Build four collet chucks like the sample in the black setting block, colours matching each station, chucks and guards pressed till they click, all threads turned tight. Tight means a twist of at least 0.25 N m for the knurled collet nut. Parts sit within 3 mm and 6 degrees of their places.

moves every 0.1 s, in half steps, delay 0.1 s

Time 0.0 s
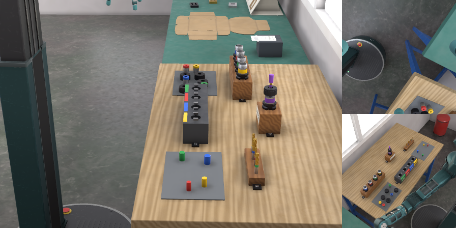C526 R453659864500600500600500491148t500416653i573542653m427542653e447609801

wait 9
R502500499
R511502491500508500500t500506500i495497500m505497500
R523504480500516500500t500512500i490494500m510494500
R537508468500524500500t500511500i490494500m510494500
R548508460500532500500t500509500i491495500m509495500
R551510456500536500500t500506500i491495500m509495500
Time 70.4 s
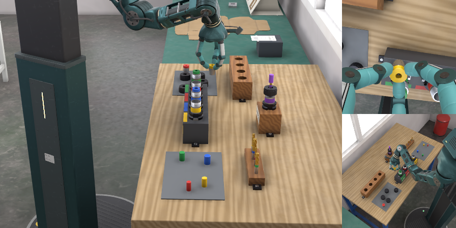C526 R535678718500600501457500410019t500481652i515509652m485509652e472637733

R478476398499522498500
R474476400498522501500
R471478402498522501500
R468478401500522500500
R466480400500522500500
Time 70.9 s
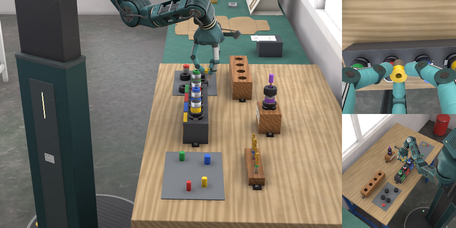C526 R529672690500600500440500420019t500481652i515509652m485509652e470630718

R466484400498522501500
R467494406497522499500
R469506414499520498500
R477520433500516500500
R488530461498510501500
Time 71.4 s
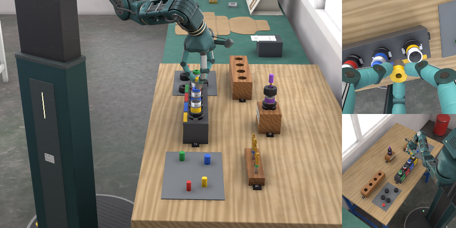C526 R520670664500600501425501434019t500481652i515509652m485509652e467620704

R493526483497506499500
R498512496
hold
hold
hold
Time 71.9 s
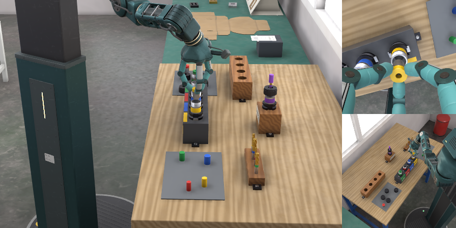C526 R519675659500600500421500438019t500481652i515509652m485509652e466617701

R499510498
R500520500
R500530500
R500534500
R498526501
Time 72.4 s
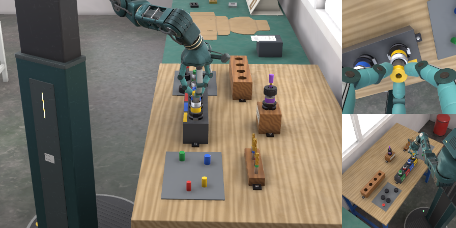C526 R519679658500600500421500438019t500481652i515509652m485509652e466617701

R498516501
R500508500
hold
hold
hold
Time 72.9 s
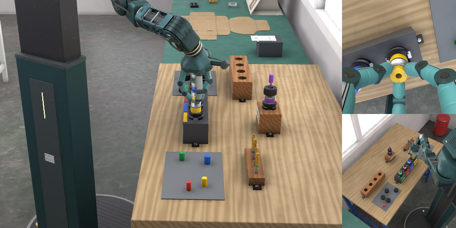C526 R519683658500600500421500438020t500481652i515509652m484509652e466616700

hold
Rt500506497i492496496m508496496
Rt500499500i499500500m501500500
Ri501500500m499500500
Rt500499500i501501500m499501500
Rt500498500i502501500m498501500
Rt500497500i502501500m498501500
Rt500496500i503502500m497502500
Rt500498500i504502500m497502500
Rt500498500
R498490501m498501500
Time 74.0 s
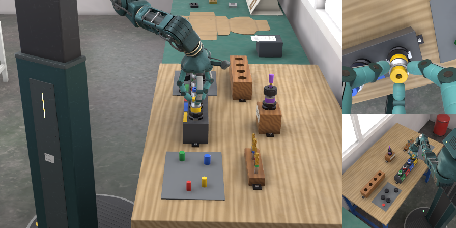C526 R519683658500600500421500438030t500476652i520511652m480512652e466616700

R499472503
R496464514t500498500i502501500m498501500
R490468535
R482480562501498502500
R474494585
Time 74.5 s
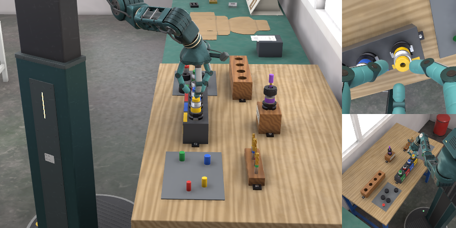C526 R518677662501600500421500438036t500474652i523513652m478513652e464623704

R470508599
R469516602500498500500
R475520603
R476522602503498501500
R479524603
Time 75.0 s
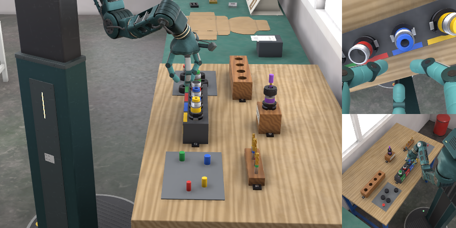C526 R510678687501600499423500437037t500473652i523513652m477513652e455643723

R483522601501498502500
R488522603
R491522603500498500500
R493522602502498499500
R497522602503498501500
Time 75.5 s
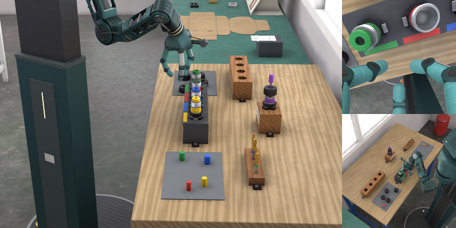C526 R506684715500600499424499435037t500473652i523513652m477513652e445654742

R500522603
R504522603500498500500
R506522602500496500500
R508520601
R509520603502498499500
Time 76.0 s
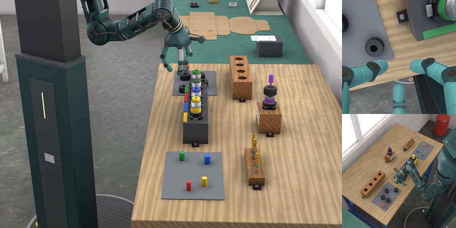C526 R505691743499600499425499434037t500473652i523513652m477513652e436658754

R511522603
R515522601501498497500
R517520600
R518520602502498499500
R519520601
